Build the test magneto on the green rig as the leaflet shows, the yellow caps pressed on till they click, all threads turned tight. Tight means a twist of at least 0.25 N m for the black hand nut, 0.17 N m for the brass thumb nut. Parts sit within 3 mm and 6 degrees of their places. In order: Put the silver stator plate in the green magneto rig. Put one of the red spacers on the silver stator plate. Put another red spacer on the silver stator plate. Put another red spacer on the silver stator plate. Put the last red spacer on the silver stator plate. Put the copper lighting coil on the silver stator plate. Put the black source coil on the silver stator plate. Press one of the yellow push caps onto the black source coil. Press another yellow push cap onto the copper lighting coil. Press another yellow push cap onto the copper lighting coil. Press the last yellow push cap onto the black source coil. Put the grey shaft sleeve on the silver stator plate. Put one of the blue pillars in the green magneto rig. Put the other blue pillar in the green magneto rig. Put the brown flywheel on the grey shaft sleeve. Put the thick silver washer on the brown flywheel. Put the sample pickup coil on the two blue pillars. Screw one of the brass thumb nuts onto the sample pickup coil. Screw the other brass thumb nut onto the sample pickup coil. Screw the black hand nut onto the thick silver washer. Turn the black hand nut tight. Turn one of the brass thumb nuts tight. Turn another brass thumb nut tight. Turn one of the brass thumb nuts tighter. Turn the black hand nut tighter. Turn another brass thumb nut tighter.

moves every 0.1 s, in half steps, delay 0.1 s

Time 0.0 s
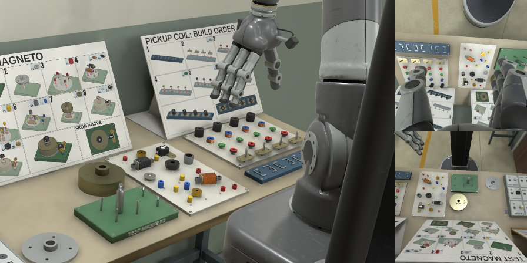C524 R551632616500600500428500430152t500408676i530590678m500590678r470590678e569522527

hold
Ri500503499r500503499
Ri500513494r500513494
Ri500520490r500520490
Ri500527483r500527483
Ri500521485r500521485
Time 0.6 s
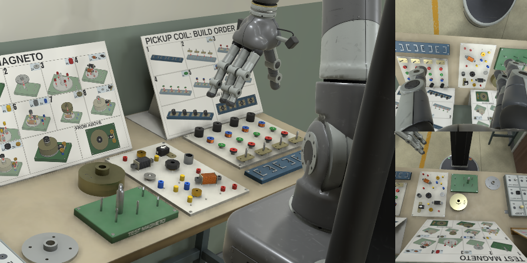C524 R551632616500600500428500430152t500407676i530611668m500590678r470611668e569522527

Ri500513490r500513490
Ri500507494r500507494
hold
Rt500501500m500499500
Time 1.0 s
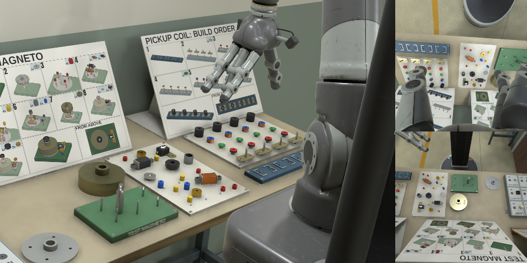C524 R551632616500600500428500430152t500407676i530623658m500590678r470623658e569522527

R491504494500498500500t500509500m500491500
R480510483500492500500t500512500i500502498m500488500r500502498
R463518466500486500500t500511499m500489499
R447526454500482500500t500509499m500490499
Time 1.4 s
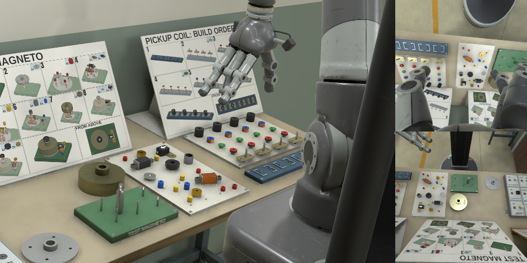C524 R547634612500600500432500426136t500419676i530622660m500578678r470622660e568521526

R430534440500476500500t500507500m500489500
R417542428500470500500t500507500m500488500
R408546420500466500500t500507500m500488500
R405548417500466500500t500507500m500488500
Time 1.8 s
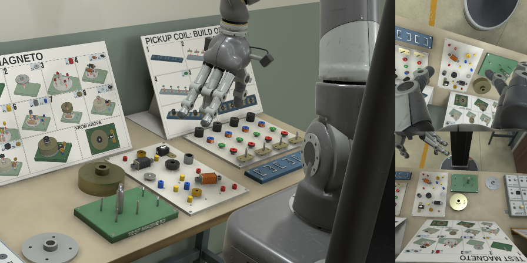C524 R530643597500600500450500414113t500427676i530622660m500563678r470622660e564520522

R403548417500466500500t500508500m500488500
R403548417500466502500t500508499m500488500
R403548417500466502500t500509499m500488496
R403548417500464500500t500509500m500488491
